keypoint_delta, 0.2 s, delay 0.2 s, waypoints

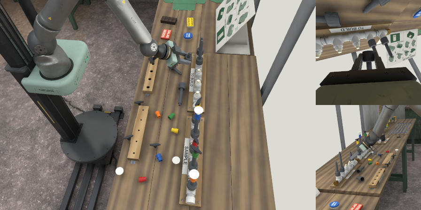R 94 811 844, 75 59 29, -16 -26 95, 33. Camera 959, -4 81 58, 100 5 0

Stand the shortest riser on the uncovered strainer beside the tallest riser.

R523514482501480535504505472
